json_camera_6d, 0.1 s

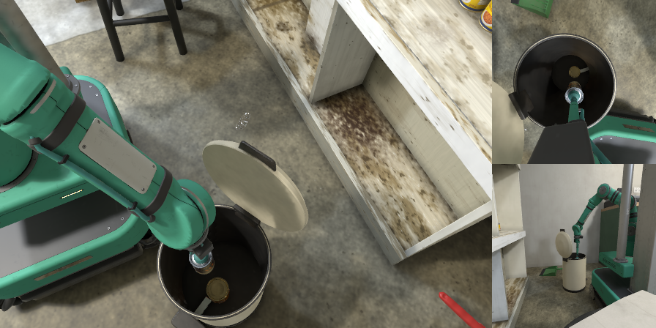R -101 206 847, -1 43 90, -71 63 -31, 0. Camera 1173, 0 -43 -90
{"arm": {"position": [-0.101, 0.206, 0.847], "rotation": [0.701, 0.647, -0.301, -0.713, 0.631, -0.306], "gripper": 0.000}}

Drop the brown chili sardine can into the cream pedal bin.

{"arm": {"position": [-0.101, 0.225, 0.891], "rotation": [0.701, 0.644, -0.306, -0.714, 0.632, -0.302], "gripper": 0.000}}
